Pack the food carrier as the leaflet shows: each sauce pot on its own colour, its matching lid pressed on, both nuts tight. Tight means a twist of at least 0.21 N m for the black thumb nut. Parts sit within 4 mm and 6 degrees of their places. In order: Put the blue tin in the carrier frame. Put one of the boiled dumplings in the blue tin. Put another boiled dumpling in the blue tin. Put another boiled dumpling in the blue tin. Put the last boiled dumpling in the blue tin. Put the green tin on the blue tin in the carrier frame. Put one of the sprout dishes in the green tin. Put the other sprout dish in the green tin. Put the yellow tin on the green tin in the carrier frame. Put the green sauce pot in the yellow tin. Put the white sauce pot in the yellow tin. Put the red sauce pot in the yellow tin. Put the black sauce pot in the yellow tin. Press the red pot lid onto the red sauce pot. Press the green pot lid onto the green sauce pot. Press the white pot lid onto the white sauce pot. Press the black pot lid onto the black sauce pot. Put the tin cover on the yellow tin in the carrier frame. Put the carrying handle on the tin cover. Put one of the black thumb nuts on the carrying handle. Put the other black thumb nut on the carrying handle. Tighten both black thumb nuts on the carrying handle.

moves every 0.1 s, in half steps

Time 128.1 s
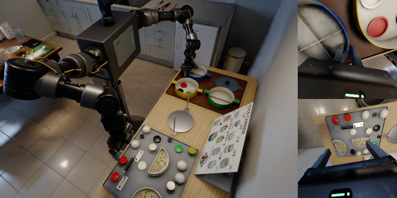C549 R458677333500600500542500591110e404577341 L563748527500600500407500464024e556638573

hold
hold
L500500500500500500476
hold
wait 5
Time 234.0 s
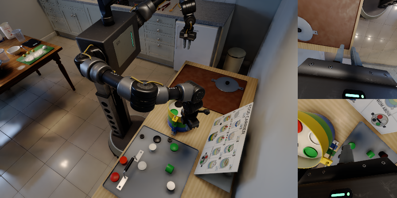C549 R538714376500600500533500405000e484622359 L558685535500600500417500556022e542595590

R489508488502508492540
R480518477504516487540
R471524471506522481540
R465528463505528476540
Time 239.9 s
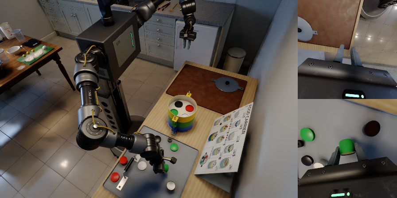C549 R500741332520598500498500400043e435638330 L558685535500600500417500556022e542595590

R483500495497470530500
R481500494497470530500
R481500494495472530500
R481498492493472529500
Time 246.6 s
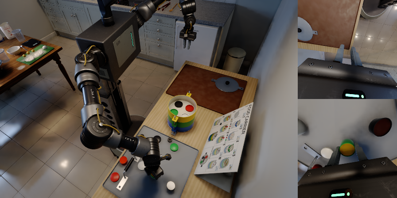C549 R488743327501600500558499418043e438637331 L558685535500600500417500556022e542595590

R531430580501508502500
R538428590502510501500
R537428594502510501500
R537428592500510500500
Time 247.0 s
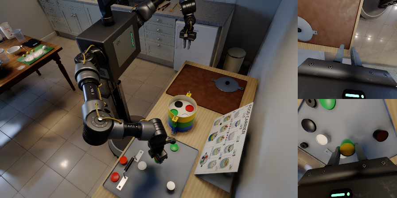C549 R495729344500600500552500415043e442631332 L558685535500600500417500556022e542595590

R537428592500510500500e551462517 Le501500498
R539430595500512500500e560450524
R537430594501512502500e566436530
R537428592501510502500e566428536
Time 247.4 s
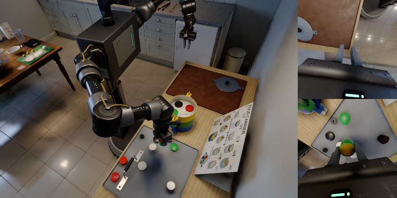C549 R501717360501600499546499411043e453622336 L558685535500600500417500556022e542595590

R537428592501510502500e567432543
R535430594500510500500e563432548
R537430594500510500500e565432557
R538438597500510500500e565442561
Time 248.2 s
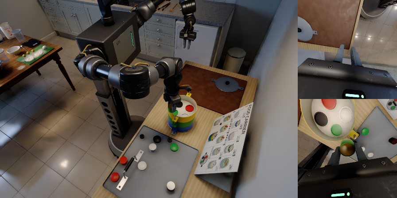C549 R518694402500600500532500405043e480601360 L558685535500600500417500556022e542595590

R528506573500508500500e547494560
R517512549
R508516521501502498500
R503514505
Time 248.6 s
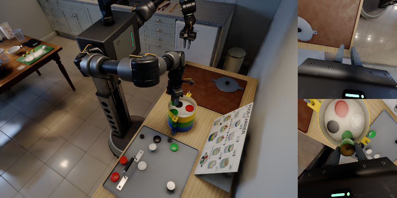C549 R522696413500600500528500404043e488601369 L558685535500600500417500556022e542595590

hold
hold
hold
hold
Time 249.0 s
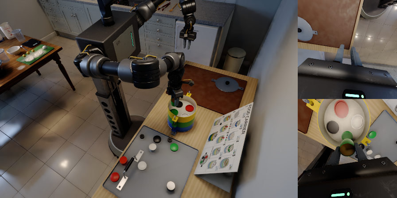C549 R523697413500600500528500404043e488602369 L558685535500600500417500556022e542595590

R498508499
R499522498
R499546498
R500562500
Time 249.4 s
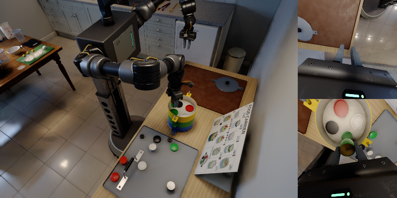C549 R522699413500600500528500404043e489605369 L558685535500600500417500556022e542595590

R500574500
R500572500
R498558499
R498544501
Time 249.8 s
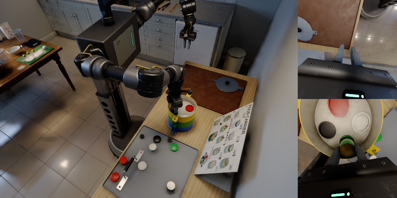C549 R522715412500600500528500404043e491615369 L558685535500600500417500556022e542595590

R499526502
R498516499
R498508499
hold
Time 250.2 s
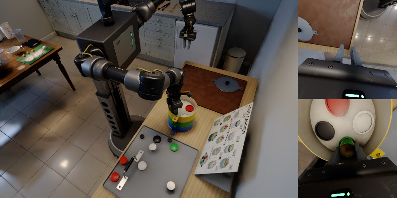C549 R522719413500600500528500404043e492619370 L558685535500600500417500556022e542595590

hold
hold
R500500500500500500512
hold
hold
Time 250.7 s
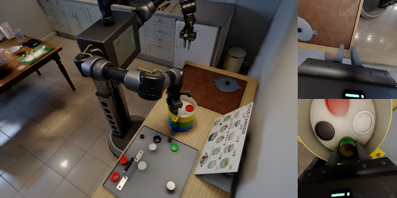C549 R522719413500600500528500404055e492619370 L558685535500600500417500556022e542595590

hold
R500498500
R500488500
R500472500
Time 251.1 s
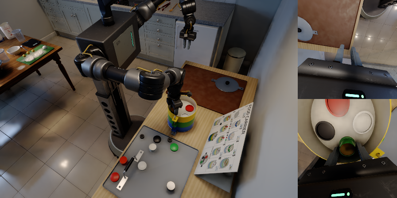C549 R522717413500600500528500404055e492618370 L558685535500600500417500556022e542595590

R499446498500502500500e491454495
R492426491502504501500e483442489
R479422473500514500500e467442470
R460436451500524500500e452452452
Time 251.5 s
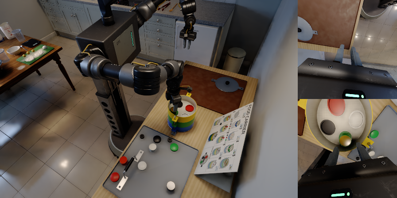C549 R520704409501600500522499402055e488608367 L558685535500600500417500556022e542595590

R446474430499532502500
R438510419501538502500
R438546419501538502500
R442566422500536500500
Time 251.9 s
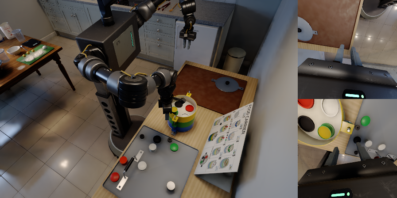C549 R508707394500600500497500400055e476608353 L557685535500600500417500556022e542595590

R442576427500536500500
R442578427500536500500
R442576427500536500500
R440576426498536499500e436546456
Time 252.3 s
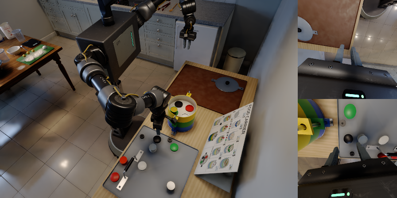C549 R497722379500600500472500404055e464620342 L558685535500600500417500556022e542595590

R444572429498534499500e435546460
R448568435500532500500e435544466
R461558449500524500500e450540477
R473546463500516500500
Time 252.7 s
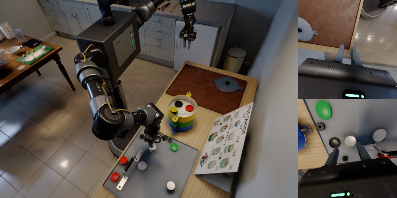C549 R488735367500600500454500411055e452629335 L558685535500600500417500556022e542595590

R487534481500508500500
R495520494
R500510500
hold
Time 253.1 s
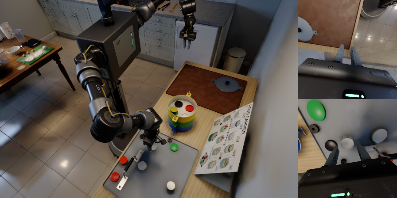C549 R486739366500600500452500412055e450632334 L558685535500600500417500556022e542595590

hold
hold
R500510500
R500524500
R499540502
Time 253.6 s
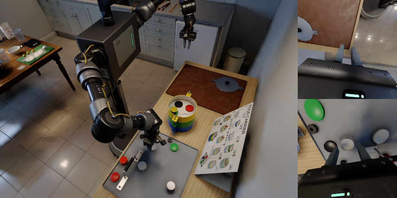C549 R486741366500600500452500412055e450634335 L558685535500600500417500556022e542595590

R502546501
R500538500
R500524500
R500510500
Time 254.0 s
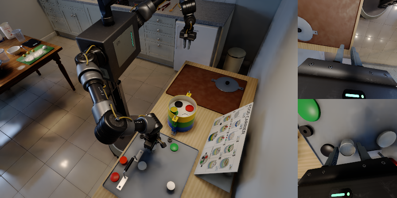C549 R486749366500600500452500412055e451639336 L558685535500600500417500556022e542595590

hold
hold
hold
R500500500500502500460
R500500500500502500460
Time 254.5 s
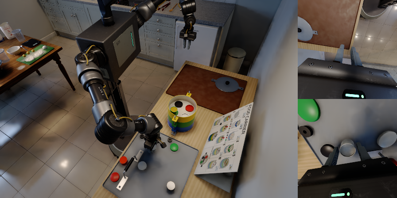C549 R487749366500600500451500413055e451639336 L558685535500600500417500556022e542595590

R500500500500500500460
R499500502500500500460
R498500501500500500490
R498500499500500500490
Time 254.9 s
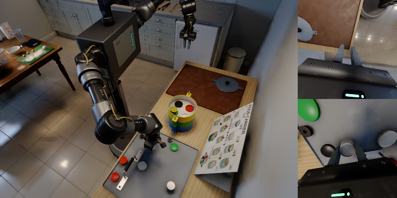C549 R486749366500600500451500413042e451639336 L558685535500600500417500556022e542595590

R500494500500500500490
R500484500
R505464504500502500500
R514442508500506500500
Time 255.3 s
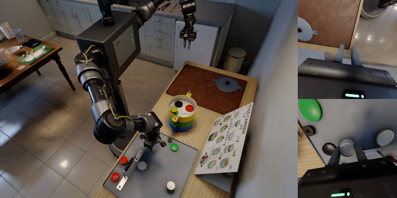C549 R487745366500600500451500413042e451637335 L558685535500600500417500556022e542595590

R530422519500512500500
R541412531500518500500
R551406538500522500500
R555406539500522500500
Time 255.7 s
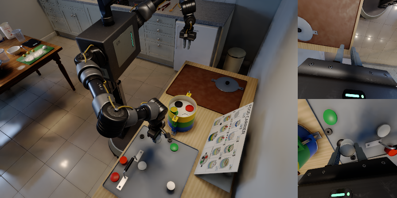C549 R495727372501600500440501420042e455628337 L558685535500600500417500556022e542595590

R555406539499522502500
R556406537499524502500
R555406539499524502500
R557408540500524500500e546434541
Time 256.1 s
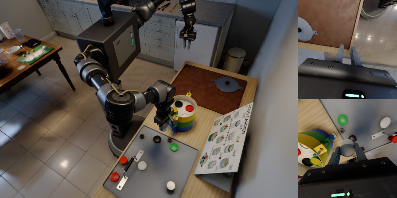C549 R506709380500600500428500431042e464617342 L558685535500600500417500556022e542595590

R562416543500526500500e550422550
R569426548500530500500e554430558
R578444554500534500500e559456561
R586462561500536500500e567476570
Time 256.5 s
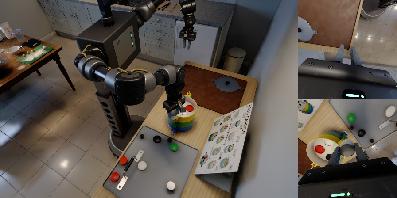C549 R521695390500600500415500448042e475604353 L558685535500600500417500556022e542595590

R588480561500538500500e570478581
R584492560500536500500e566486582
R571500550501530498500
R551508538499522498500
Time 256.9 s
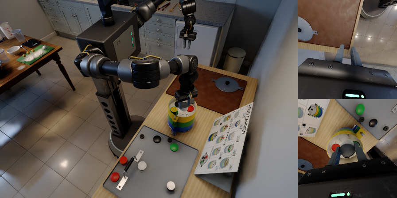C549 R536694401500600500405500468042e487602368 L558685535500600500417500556022e542595590

R531514522499514498500
R514516508
R504512499
hold
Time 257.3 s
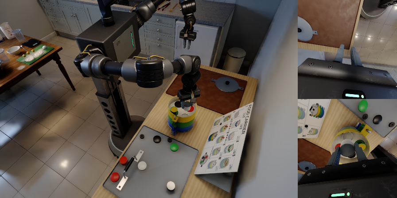C549 R539697403500600500404500472042e491605373 L558685535500600500417500556022e542595590

R498500499
hold
hold
R500510500
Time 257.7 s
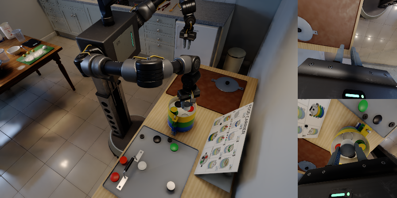C549 R539697403500600499404500472042e491605372 L558685535500600500417500556022e542595590

R500522500
R498546499
R498564499502502501500
R498576499
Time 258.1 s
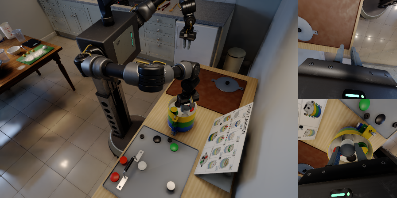C549 R539705403500600500404500473042e492610372 L558685535500600500417500556022e542595590

R500572500500500500500
R500558500
R500542500
R498528499
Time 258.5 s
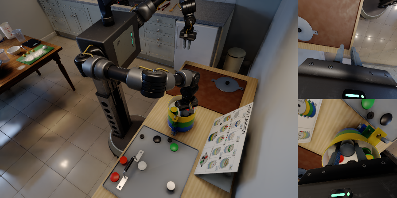C549 R539718403500600500404500473042e494619373 L558685535500600500417500556022e542595590

R498518499
R498508499
hold
hold
R500502500500500500512
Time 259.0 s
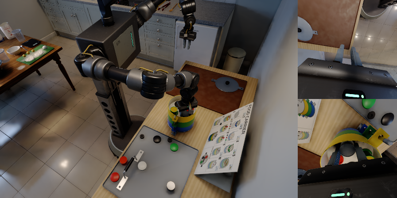C549 R539719403500600500404500473042e494621373 L558685535500600500417500556022e542595590

hold
hold
hold
hold
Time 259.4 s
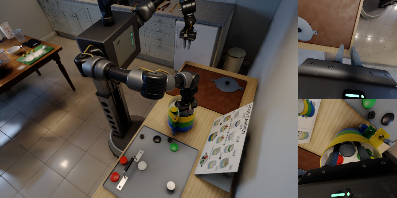C549 R539719403500600500404500473054e494621373 L558685535500600500417500556022e542595590

R500486500e499484502
R500470500
R498444499
R494422498
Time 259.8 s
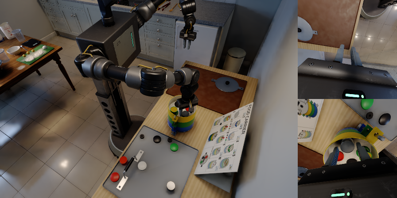C549 R539714403500600500404500473054e493616372 L558685535500600500417500556022e542596590

R475418486
R450432471
R422456454499498502500
R404478443e431472423
